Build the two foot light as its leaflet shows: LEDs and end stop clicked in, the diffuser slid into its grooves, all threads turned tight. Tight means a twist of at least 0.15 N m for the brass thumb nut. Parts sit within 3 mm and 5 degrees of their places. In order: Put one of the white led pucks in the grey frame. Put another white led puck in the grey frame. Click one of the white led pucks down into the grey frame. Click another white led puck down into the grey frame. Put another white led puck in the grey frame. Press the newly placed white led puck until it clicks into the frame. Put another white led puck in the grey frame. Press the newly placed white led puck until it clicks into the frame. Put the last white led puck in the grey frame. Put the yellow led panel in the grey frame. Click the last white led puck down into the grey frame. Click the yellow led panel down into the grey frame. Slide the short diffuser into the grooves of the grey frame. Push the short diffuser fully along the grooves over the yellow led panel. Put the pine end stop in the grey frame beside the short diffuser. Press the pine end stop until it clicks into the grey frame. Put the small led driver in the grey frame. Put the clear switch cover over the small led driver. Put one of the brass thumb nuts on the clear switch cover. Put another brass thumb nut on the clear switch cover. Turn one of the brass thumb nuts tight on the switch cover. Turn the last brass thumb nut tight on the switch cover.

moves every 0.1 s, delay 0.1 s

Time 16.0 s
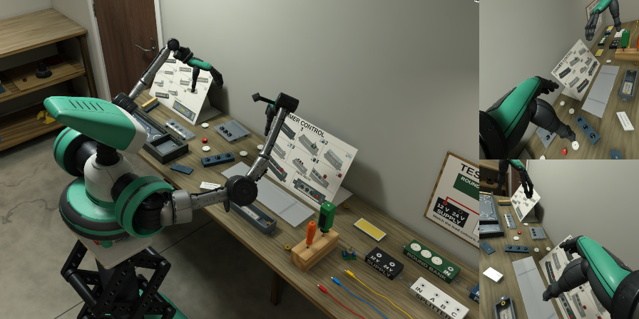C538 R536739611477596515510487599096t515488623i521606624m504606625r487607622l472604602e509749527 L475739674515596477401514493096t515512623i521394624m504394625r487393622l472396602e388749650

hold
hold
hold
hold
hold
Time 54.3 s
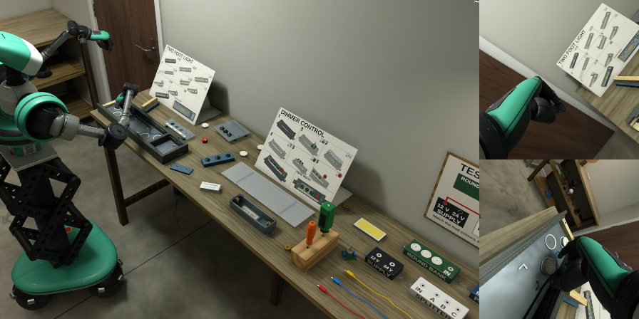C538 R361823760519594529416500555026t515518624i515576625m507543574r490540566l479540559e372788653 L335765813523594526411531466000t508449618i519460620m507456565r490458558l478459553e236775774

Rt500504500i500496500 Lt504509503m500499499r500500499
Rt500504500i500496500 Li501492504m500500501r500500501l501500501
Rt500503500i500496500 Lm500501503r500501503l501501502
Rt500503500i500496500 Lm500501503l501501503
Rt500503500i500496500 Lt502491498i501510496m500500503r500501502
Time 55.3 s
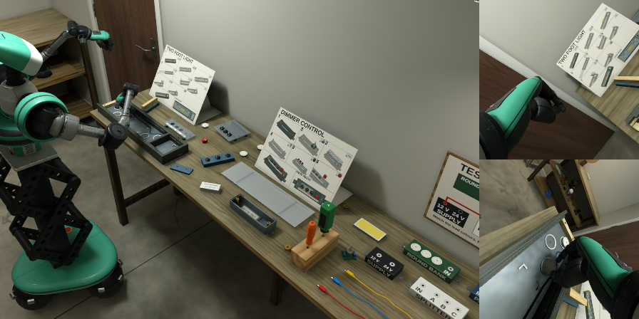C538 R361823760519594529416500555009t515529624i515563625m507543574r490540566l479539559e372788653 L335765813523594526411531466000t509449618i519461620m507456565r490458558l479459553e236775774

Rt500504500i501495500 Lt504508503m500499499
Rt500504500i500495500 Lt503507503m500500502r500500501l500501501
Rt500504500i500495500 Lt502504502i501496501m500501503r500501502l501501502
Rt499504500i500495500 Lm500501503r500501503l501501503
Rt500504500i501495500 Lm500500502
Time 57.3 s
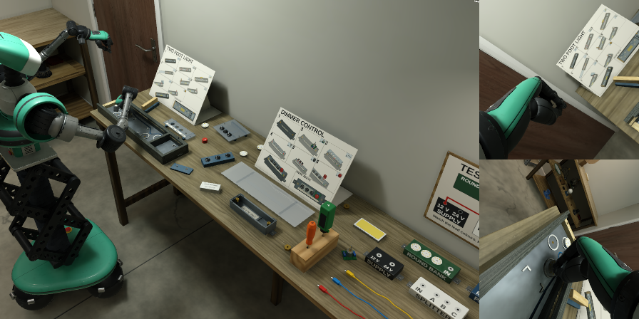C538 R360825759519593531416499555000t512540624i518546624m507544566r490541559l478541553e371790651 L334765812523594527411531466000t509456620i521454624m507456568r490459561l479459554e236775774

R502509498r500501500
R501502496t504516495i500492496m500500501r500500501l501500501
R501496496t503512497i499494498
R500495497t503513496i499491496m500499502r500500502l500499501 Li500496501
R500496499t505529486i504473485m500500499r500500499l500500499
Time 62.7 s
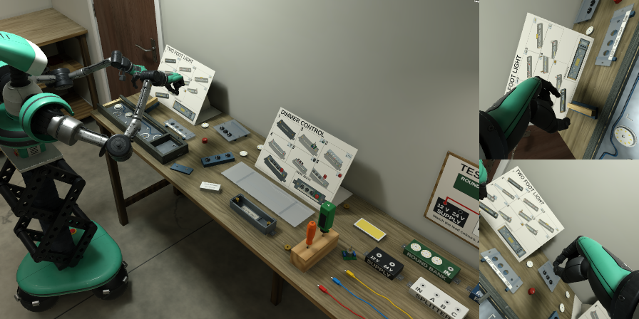C538 R438764707528594521541469586000t513541623i519551625m507544568r490541560l479540554e392771608 L384793769493594534402500478033t515486624i515420625m507456574r490460566l478461559e286778759

B525450499
B528445499
B530442498
B530440497
B530439498
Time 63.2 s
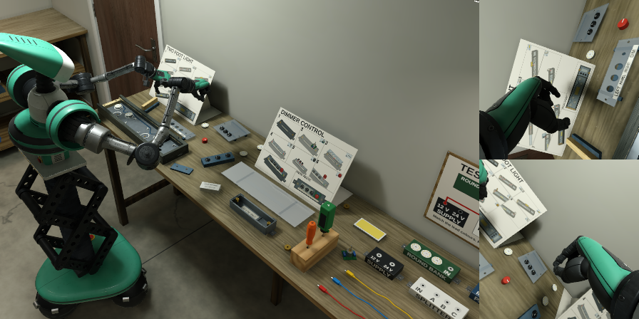C538 R469764695528594521542469585000t513541623i519551625m507544568r490541560l479540554e420771597 L416794757492594534402500479033t515486624i515420625m507456574r490460566l478461559e315778749

B530440498
B529443498
B527447498
B524453499
B520460499
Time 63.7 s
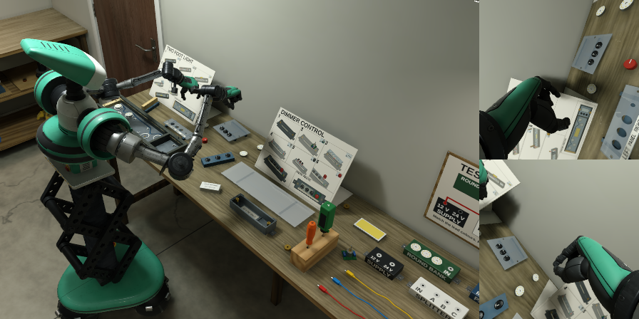C538 R503765681528594521542469585000t513541623i519551625m507544568r490541560l479540554e453771583 L449794744492594534402499479033t515486624i515420625m507456574r490460566l478461559e348778736

B516468499
B512476499
B507486499
hold
hold
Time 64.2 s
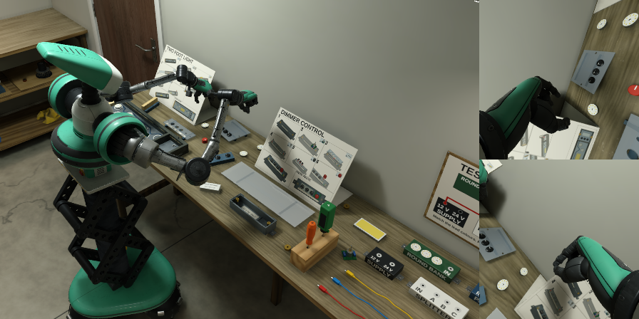C538 R517765675527594521543469585000t513541623i519551625m507544568r490541560l479540554e469771577 L464794738492594534402499480033t515486624i515420625m507456574r490460566l478461559e365778729

L496509503 B500500500
L499522503
L502535504i500501500
L502540505
L499536505499500499500
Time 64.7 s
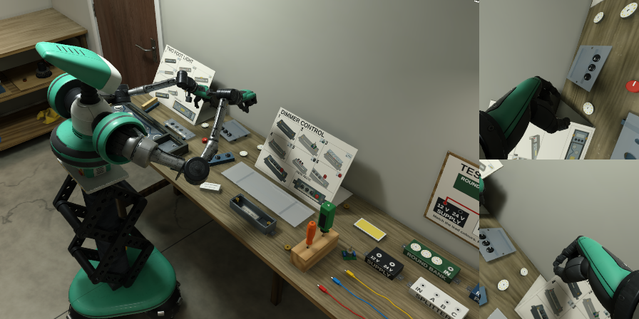C538 R516765675528594521543469585000t513541623i519551625m507544568r490541560l479540554e469771577 L463804739492594534402499480032t515486624i515421625m507456574r490460566l478461559e363781729

L498526503
L499513501
L500504500
hold
hold
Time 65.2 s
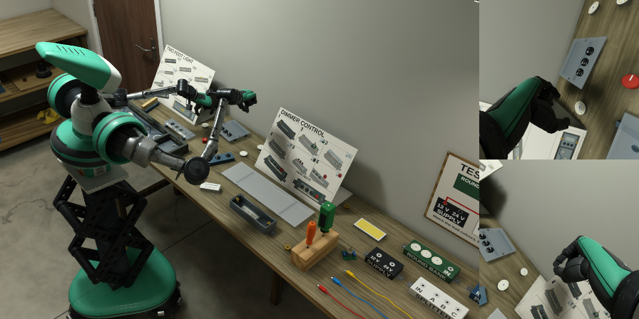C538 R516765675528594521542469585000t513541623i519551625m507544568r490541560l479540554e469771576 L463814741493594533402500480032t515486624i515421625m507456574r490460566l478461559e361786728

hold
hold
hold
L499509501
L499520501501500500500
L499529501
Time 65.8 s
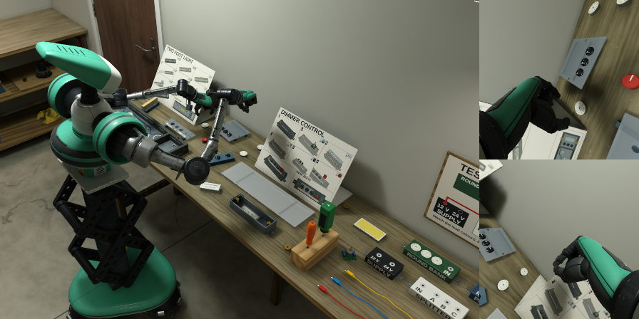C538 R516765675528594521542469585000t513541623i519551625m507544568r490541560l479540554e469771576 L463815741493594533402500480032t515486624i515421625m507456574r490460566l478461559e360787728

L499531501
L499528501
L500523500
L500516500
L500511499
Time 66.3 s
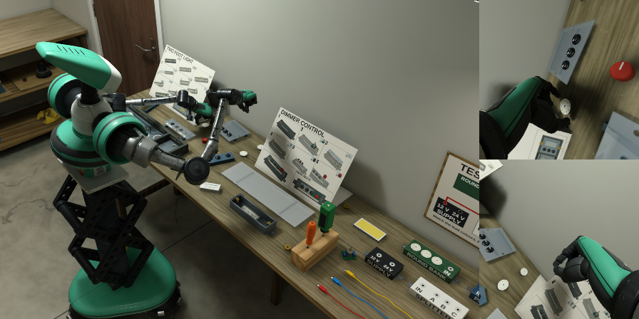C538 R516765675528594521542469585000t513541623i519551625m507544568r490541560l479540554e469771576 L462830741493594534402500480032t515486624i515421625m507456574r490460566l478461559e358792725

L500505499
L499503500t501499500
hold
hold
Lt503499500
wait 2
L499500501t502495500i500505500
L499499501499500501500
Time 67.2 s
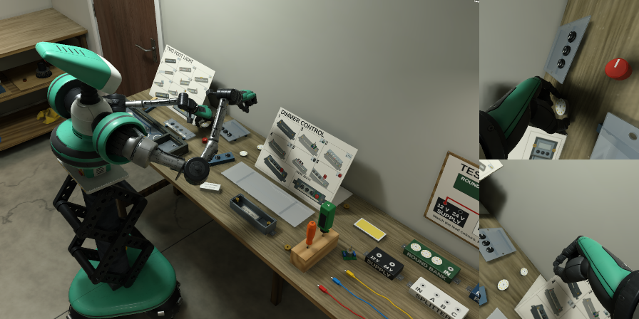C538 R516765675528594521542469585000t513541623i519551625m507544568r490541560l479540554e469771576 L463832741493594534402501480032t514486624i515421625m507456574r490460566l478461559e358792724

L500498501i500505500
Lt500496500i500505500
Lt500497500i500505500
Lt500497500i500505500
Lt500497500i500505500
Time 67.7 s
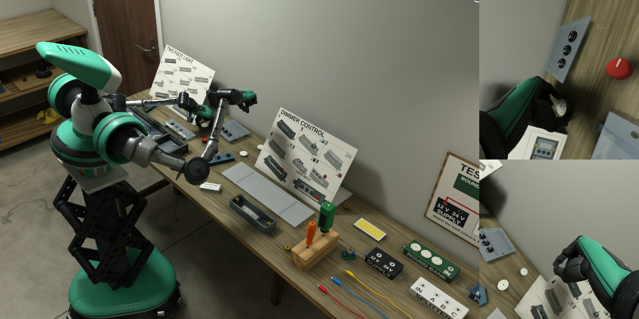C538 R516765675528594521542469585000t513541623i519551625m507544568r490541560l479540554e469771576 L462832741493594533402499480022t515480624i515428625m507456574r490460566l478461559e358792725

L500499500t500501500i500501500
L500494500t500496500i500504499m500500499r500500499
L499488500t500491499i501508498m500500497r500500497l501499498
L499480500t501488498i502511497e501492506
L499475499m500500497r500500497l501499497e502490507
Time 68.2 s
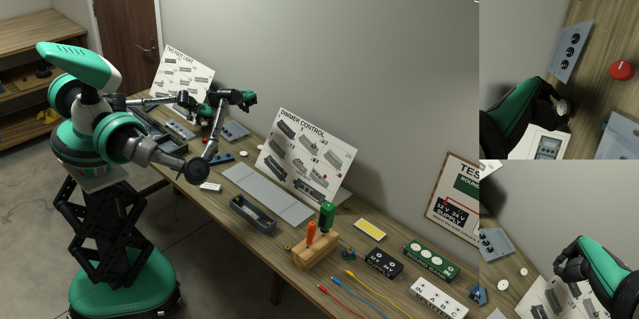C538 R516765675528594521542469585000t513541623i519551625m507544568r490541560l479540554e469771576 L462828741493594533402500480020t515479624i515431625m507456572r490460564l479461558e358791725

L500474499t501488498i501512498m500500497r500500497
L500477500m500500497r500500497l500500498
L500486500m500500497r500500497l500500498
hold
Lm500500497r500499497l500499498
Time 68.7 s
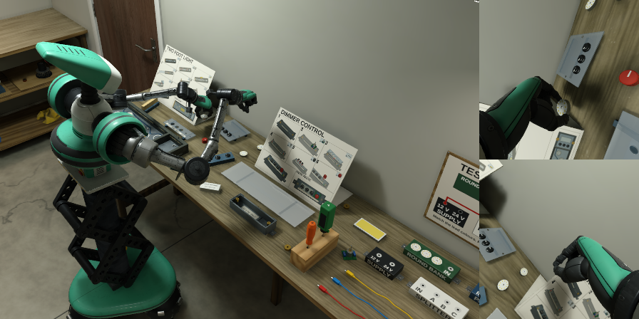C538 R516765675528594521542469585000t513541623i519551625m507544568r490541560l479540554e469771576 L462818741493594533402500480019t515478624i515432626m507456567r490460560l479460555e359787728

hold
Lm500500497l500499498
Lm500499498r499499498l500499498
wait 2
L498497493499504499500m500500499r500498499
L497494484498509498500
L496492476497514497500
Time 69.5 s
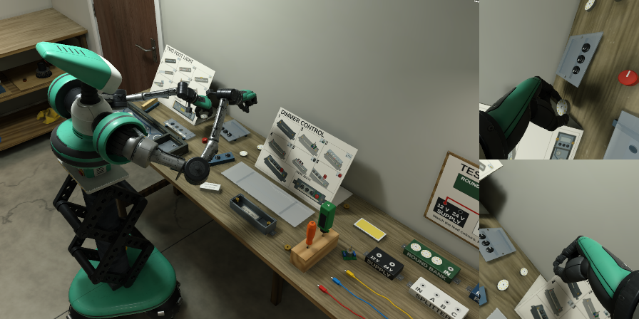C538 R516765675528594521542469585000t513541623i519551625m507544568r490541560l479540554e469771576 L462818740494594533402500482020t515478624i515432626m507455563r490458556l478458551e359787728

L496490472497517496500
L496490470497518496500
L496490469496519497500
L495490470496519497500
L495491470496518496500
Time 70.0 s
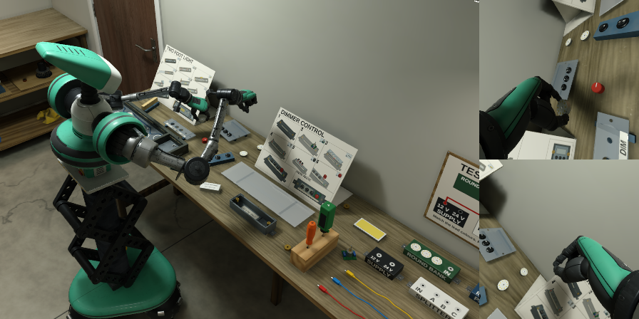C538 R516765675528594521542469585000t513541623i519551625m507544568r490541560l479540554e469771576 L461813725509596527401506512020t515478624i515432626m507455563r490457556l478458551e353789729

L494491471496518497500
L493491471497519497500
L492491472497519497500
L489493474498519498500
L482495479499519499500
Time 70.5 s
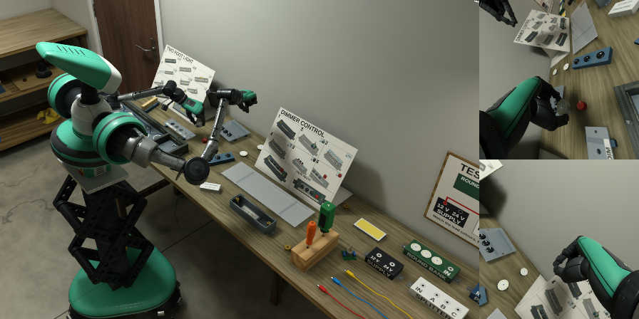C538 R516765675528594521542469585000t513541623i519551625m507544568r490541560l479540554e469771576 L458808709523596516411514544020t515478624i515432626m507455563r490457556l478458551e349790730

L476498485501519500500
L471499494502519501500
L468500502503519501500
L466500508504519501500
L466501510504519502500
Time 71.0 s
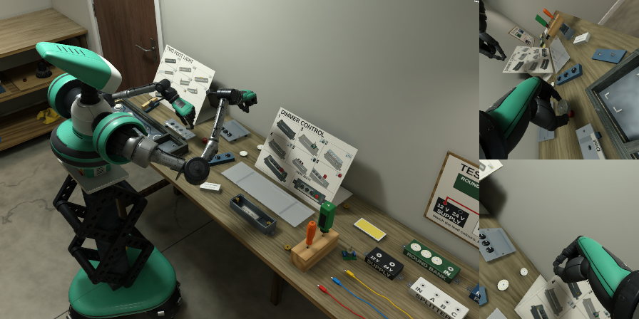C538 R516765675528594521542469585000t513541623i519551625m507544568r490541560l479540554e469771576 L446807702528596509432513573020t515478624i515432626m507455563r490457556l478458551e341789734

L467500512504518502500
L467500513504518501500
L466501513504519501500
L466502513504519501500
L467503513504519501500
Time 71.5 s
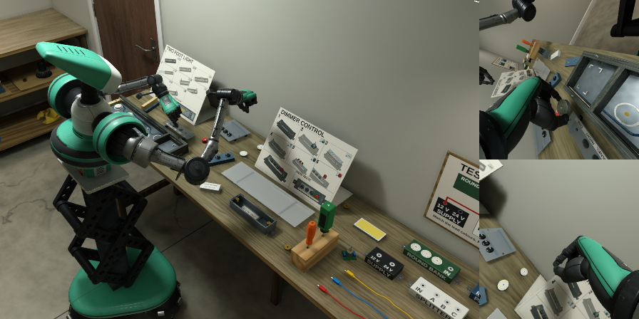C538 R516765675528594521542469585000t513541623i519551625m507544568r490541560l479540554e469771576 L428807708530595506461506592020t515478624i515432626m507455563r490457556l478458551e329786738

L468504512504519501500
L470507508503519500500
L472511504502518499500
L478513500502515499500
L485512497501511498500
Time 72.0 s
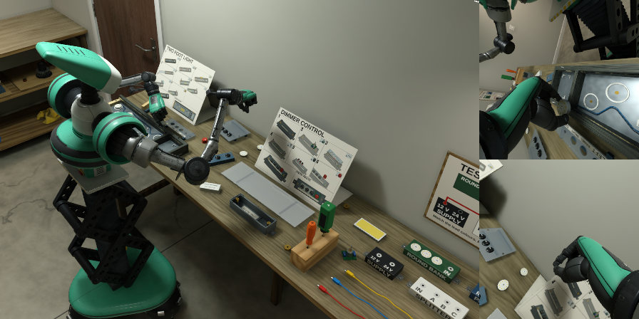C538 R516765675528594521542469585000t513541623i519551625m507544568r490541560l479540554e469771576 L411810712533594501495501600020t515478624i515432626m507455563r490457556l478458551e318783738

L492508497500506499500
hold
hold
hold
hold
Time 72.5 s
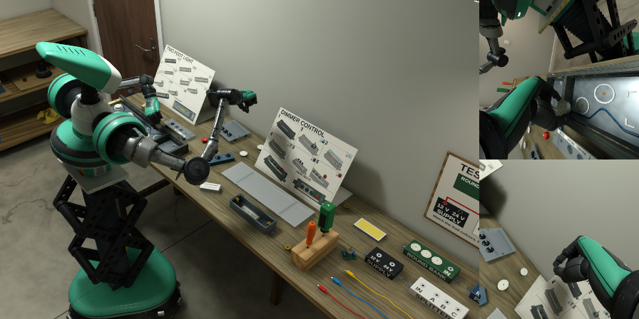C538 R516765675528594521542469585000t513541623i519551625m507544568r490541560l479540554e469771576 L407813711535594498505500600020t515478624i515432626m507455563r490457556l478458551e315783738

L497509499e496498500
L495518497
L495524498
L498525499
L500522500
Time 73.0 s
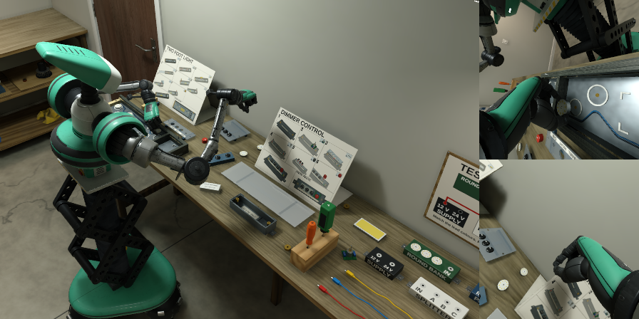C538 R516765675528594521542469585000t513541623i519551625m507544568r490541560l479540554e469771576 L406821710534594498505500600020t515478624i515432626m507455563r490457556l478458551e313784737

L500516500
L500509500
hold
hold
hold
hold
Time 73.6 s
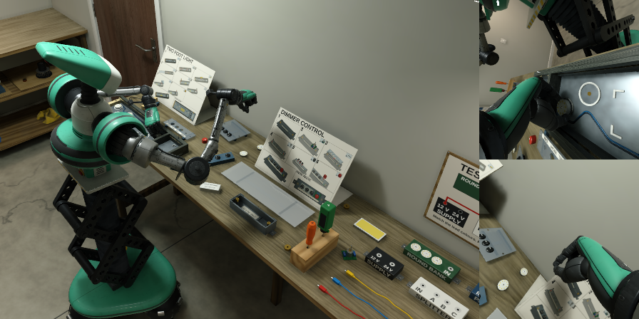C538 R516765675528594521542469585000t513541623i519551625m507544568r490541560l479540554e469771576 L406827710534594498505500600020t515478624i515432626m507455563r490457556l478458551e312786736

L500502500500500501500
L500505500
hold
hold
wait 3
Lt500494499i501506499
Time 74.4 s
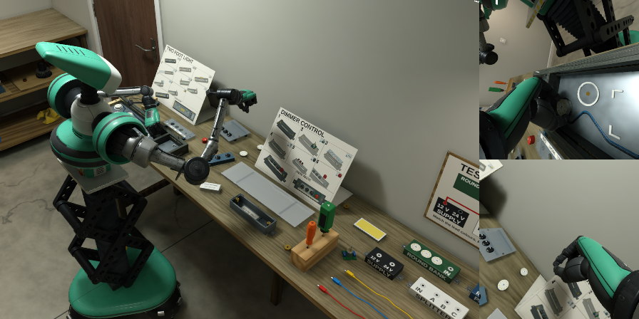C538 R516765675528594521542469585000t513541623i519551625m507544568r490541560l479540554e469771576 L406828710534594498505500600020t515479624i515432626m507455563r490457556l478458551e313786736

Lt501500500i500501500
Rt501502499 Lt500501500i500499500
Lt500501500i500498500
Lt500502500i500498500
Lt500502500i500497500
Lt500505500i500493500m500501504r500502504l500502502
Lt499503500i500493500m500501506l501502503
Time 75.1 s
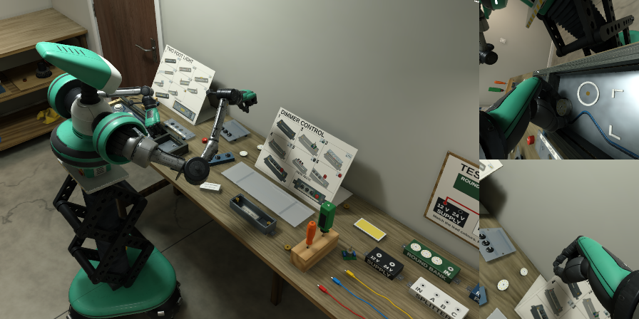C538 R516765675528594521542469585000t513540623i519551625m507544568r490541560l479540554e469771576 L406828710534594498505500600025t516482625i515429626m507455563r490457556l478458551e313786736

Lt499501500i500494499m500500507r500502507l501502505
Lt500497500m499500506l500500504
L500497500i500500499m499500505r500500504l500500502
L500492500i500502500r500500502l500500502
Rt501503499 L500488500i500503501m500500502r500500502l501501502
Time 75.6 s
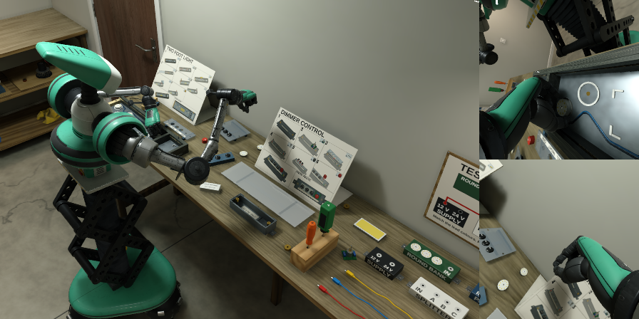C538 R516765675528594521542469585000t513540623i519551625m507544568r490541560l479540554e469771576 L406828710534594498505500600027t515482625i515422625m506456573r490459564l478460557e313786736

L500487500r500500502l500500502
L500490500i500501500l500500502
hold
hold
hold
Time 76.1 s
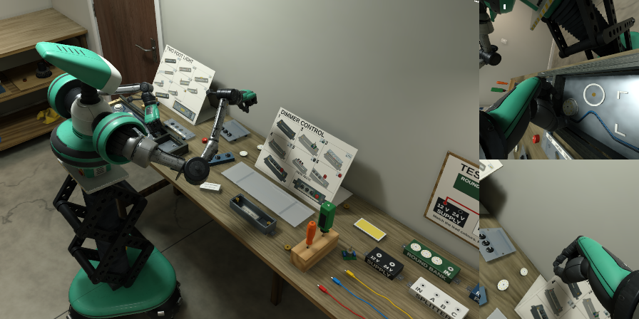C538 R516765675528594521542469585000t513541623i519551625m507544568r490541560l479540554e469771576 L406823710534594498505500600026t515482625i515424625m506456574r490459566l478461560e313785736

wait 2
Lt500495500i500505500
hold
Ri500497499 Lt500495500i500505500
Lt500495500i500505500
Lt500495500i500505500
Rt502503499 Lt500495500i500505500
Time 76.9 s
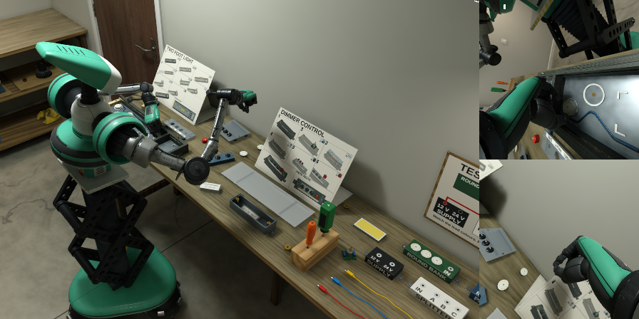C538 R516765675528594521542469585000t513540623i519551625m507544568r490541560l479540554e469771576 L406823710534594498505500600017t515476625i515430625m506456574r490459566l478461560e313785736

Lt500495500i500505500
Lt500495500i500505500
Lt499495500i500505500
Lt499495500i500505500
Lt500495500i501505500
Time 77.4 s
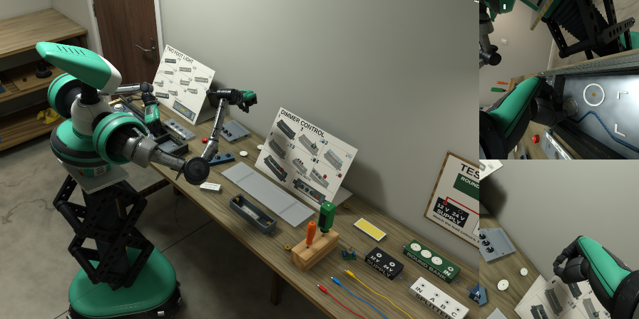C538 R516765675528594521542469585000t513540623i518551625m507544568r490541560l479540554e469771576 L406823710534594498505500600006t515468625i516438626m506456574r490459566l478461560e313785736

Lt500495500i500506500
Ri500498499 Lt500494500i500506500
Lt500495500i501506500
L498500501t500498499
L497500504500501500500t501490497i502510497m500500499r500500499l501500499
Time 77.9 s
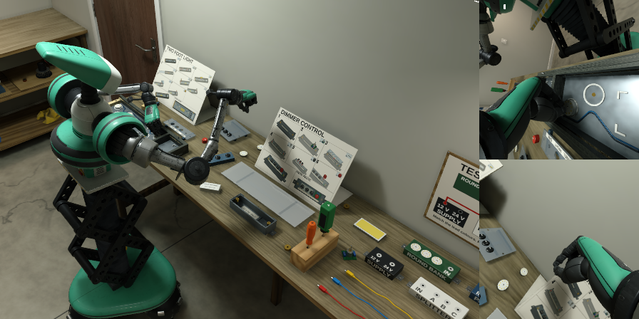C538 R516765675528594521542469585000t513541623i518551625m507544568r490541560l479540554e469771576 L406823710534594498505500600000t515460625i516446626m506456574r490459566l478461560e313785736

L496502504t502481493i503520492m500500497r500500497l501500497
L498506503t502479492i503521491
L499509501t501489496i501512495m500500497r500500497l501500497
L500510500t500497499i499503499m500500497r500500497l501499497
L500512500m500500497r500500497
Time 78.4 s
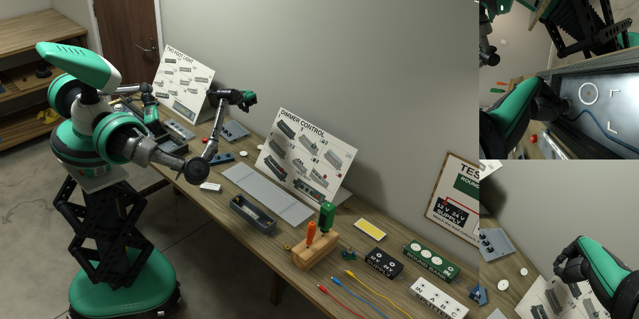C538 R516765675528594521542469585000t513541623i518551625m507544568r490541560l479540554e469771576 L405825711534594498506500600000t514458624i518449625m506456571r490460563l479461557e312785736

L501516500t502491497i502507497m500500497r500499498l500499499
L501519501t503484494i503513495
L501523501t505469486i506526486r499499499l499499499
L500501503500500501500m500499498r499499498l500500498
L502501504500500500500t503497500i498495501m500500499r500499499l500500499
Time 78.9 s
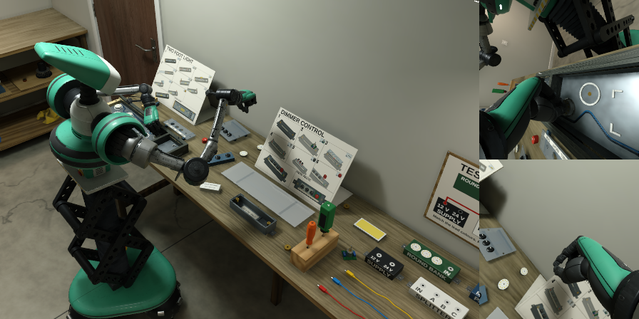C538 R516764674528594521543468585000t513541623i518551625m507544568r490541560l479540554e469771576 L405825710535593497506501600000t512460625i519454624m506456567r490459560l479459554e312785736

Lt506489497i501506498m500500502r500500502l501501502
Lt507470486i505526486m500500501r500500501l500500501
Lm500499498r500499498l500499499
Lt505487496i502512496m500500498l500499498
Lt506498499i500502499m500500497r500499497l500499498
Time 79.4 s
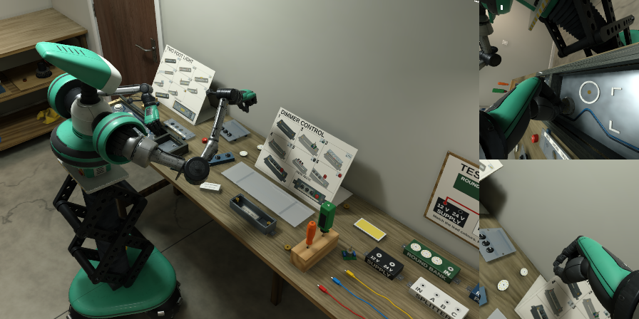C538 R516764675528594521542469585000t513541623i518551625m507544568r490541560l479540554e469771577 L406825711536593497506501600000t509455623i518452625m506456566r490458559l478459554e312786736

L499499500t506508503i499490504m500501502r500501502l501501502
L499493500m500501505r500502505l501502504
L499486499m500501507r500502506l501502505
L498477499500500501500t506504502m500500505r500501505l500501504
L498471499501500502500i500493502m500500504
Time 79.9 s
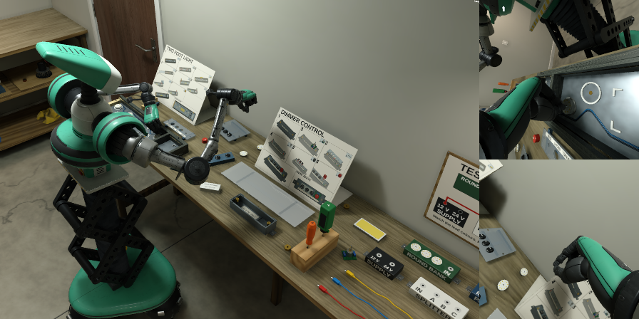C538 R516765675528594521542469585000t513541623i518551625m507544568r490541560l479540554e469771576 L405823711535593497506501600000t508454622i518455623m506457570r490459562l479461556e312785736

Rt501502499 L498473500501500502500t505504501r500500502l500500502
L498480500
L499489500i500492503
Lt504503501i501493502
Rt501495501i499504501m500499507r500499506l500499505 L500499500t504502501i501494502
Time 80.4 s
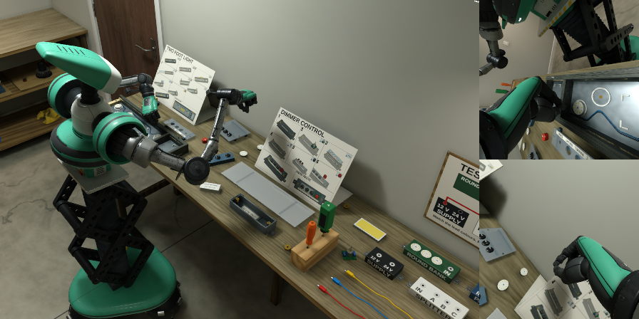C538 R516765675528594521542469585000t513540623i518551625m507544568r490541560l479540554e469771576 L404812711533594498506500600000t508454622i519456623m506457574r490460566l479461559e313782738

Rt501498501i500503501 Lm500500499r500500499l500500499
Ri500502501 Li501494502
Ri500499500
Rt500501501i499498500 Lt503502501m500500499
Rt500502501
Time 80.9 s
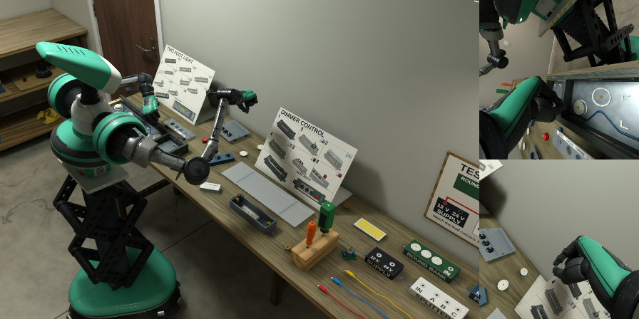C538 R516765675528594521542469585000t514538624i518554626m507543575r490540566l479539559e469771576 L405811711533594498506500600000t509454621i520456623m506457573r490460565l478461559e313782738

Rt501503500 Lt503503501r500500499
Rt501502500i500499500 Ll501500499
Rt502510496i502488496m500500498r500500499l500500499
Rt503520492i503477490m500500497r500500497l501500498 Lt502502501i501494503
Rt503523489i504475488m500500497l501501497 Lm500500499
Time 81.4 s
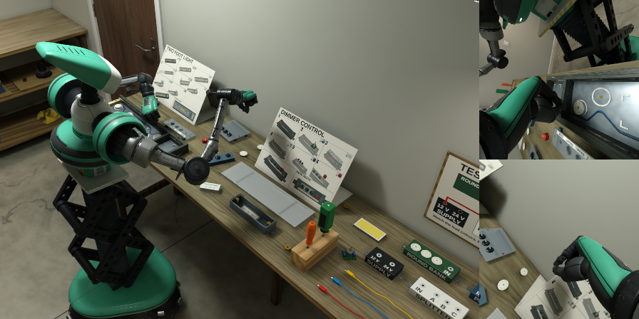C538 R516765675528594521542469585000t514540624i518551626m507543574r490540566l479539559e469771576 L404811711533594498506500600000t509454621i520456623m506457572r490460564l479461558e313782738

Rt502514494i501486494m500500497r500500497 Lr500500499
Rt502504499i500497499m500500497r500500497l501500498 Lt502501500i501497501m500500498r500499498l500499499
Rt503502499i501499499m500500497r500500497l500500498 Lt502500500m500500498l500499498
R501505502499499500500t502499499i501502500r500500499 L501498502500497501500m500500498r500499498
R504515506497497499500t501488500i499514502m500500502r500500502l500500501 L502494507500493501500
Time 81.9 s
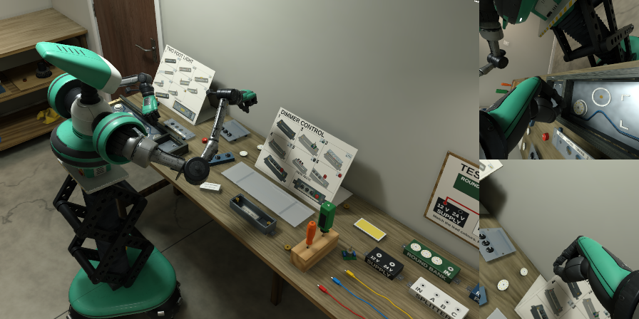C538 R516765675528594521542469585000t513540624i518550625m507543569r490540561l479540555e469771576 L404811711533594498506500600000t509454621i521452625m506456570r490459562l479460557e313782738

R508526511494494498500t501477500i499528502m500500505r500500504l500500503 L504490513501488501500m500500499l500500499
R512536515492492497500t500476501i497532501m499500505r500500504l500500503 L505487518501484501500
R513542518491491497500t500484500i498519498l500500503 L506485521501482501500
R513545518491491497500r500500502 L507484522500481501500i500500501
R514545518491491496500t501498500 L507484522500481501500
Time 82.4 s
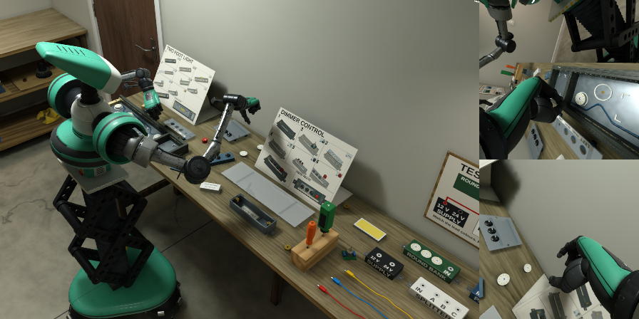C538 R521780681529595513531478592031t514515624i516580627m506543574r490540565l479540558e469774582 L407806718530595506483499599000t509454621i521452625m506456569r490459561l479460555e311779739

R514545518490491497500t501500500i500500499 L506484521500481500500t502500501
R513544518490491497500 L506484521499481499500i499500500
R512543518491491497500 L507484522498481499500t502501501i499498501e494490502
R511538516492492498500t500501500i499499500 L506485522498482498500i499497501m500500502r500501501l500500501
R509529513494494499500 L506484522498482498500r500501502l500500502
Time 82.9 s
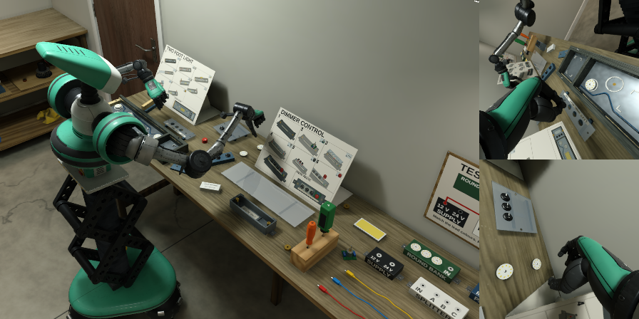C538 R528804690533594501514494599033t515513624i516580625m506543574r490540566l479539559e468777596 L410798731526595515450500587000t509455622i521452625m506456569r490458561l479460555e309774740

R505518508496496499500 L506485522497481497500i500499500m500500503
R502507503 L506484522497481496500t503499500i501501500m500500501
L506484522497482496500i501501500m500500499r499500499l501500499
R500499499 L506483522497482497500m500500498
L506484522497482497500m500500498r500499498
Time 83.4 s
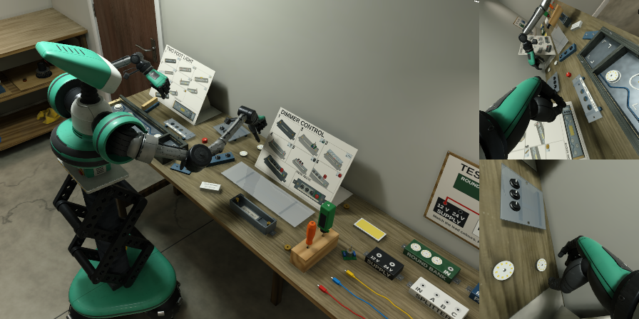C538 R530813694534594497508500600032t515514624i515579625m506543574r490540566l479539559e467777603 L413790743525595519424508564000t510454622i521451625m506457571r490459563l479460557e307771741

L506485522497482496500t502501500i500499500r500499499
L506485522497482496500m500500501r500500501
L506484522496482496500t502502501l500500501
L506484522496482496500t502500500m500500502r500500502
L506484522497482496500i500497501r500500501
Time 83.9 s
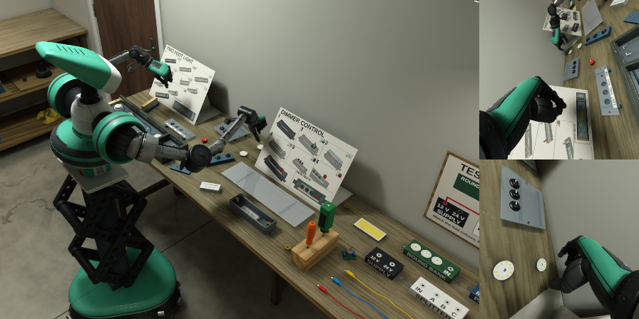C538 R531813694534594497508500600032t515514624i515579625m506543574r490540566l479539559e467777603 L416781755524595521408516535000t510456622i521454624m506457570r490459562l479460556e307769742

L507484522497482495500
L507484522497482495500
L506484522497481496500
L506484521497481496500
L506484522497482496500m500500499
